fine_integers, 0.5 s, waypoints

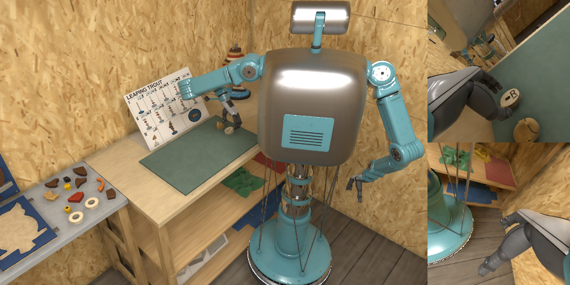R 100 -281 638, -28 3 -96, 91 34 -25, 96, tips 15 -12 123, 21 106 124, 4 106 125. L 229 370 894, -7 4 -100, 49 87 0, 49, tips 15 -15 124, 21 -79 126, 4 -79 125. Base. Camera -1265 53 1950, 77 21 -61, 23 -97 -5
9956,-28092,63765,-16579,-23614,1925,9600,1506,-1200,12309,2120,10565,12425,406,10621,12530,22873,37008,89401,-7746,-29701,-280,4913,1500,-1456,12431,2137,-7856,12561,434,-7882,12487,0,0,0

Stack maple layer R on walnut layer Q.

9965,-28103,63761,-16578,-23614,1928,9600,1501,-1190,12311,2123,10560,12426,403,10617,12532,21991,37544,87143,-7750,-29700,-294,4924,1509,-1431,12431,2136,-7875,12563,436,-7888,12483,-19,14,0
